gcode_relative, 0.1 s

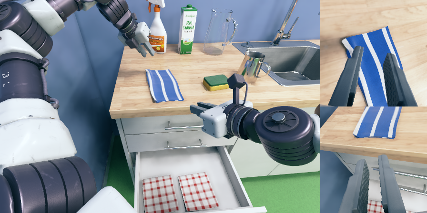R 435 197 510, 32 85 -43, 94 -35 0, 16. L 573 502 533, 56 -10 -82, 27 -92 29, 30. Head 40 41. Camera 119 57 804, 57 48 -66, 65 -76 0

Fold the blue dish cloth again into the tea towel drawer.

T1 G91 G1 X-1.3 Y-21.0 Z-1.0 A-1.1 B0.5 C0.7 S15.6
T2 G91 G1 X1.0 Y-6.0 Z4.4 A1.4 B0.1 C-3.9 S29.6
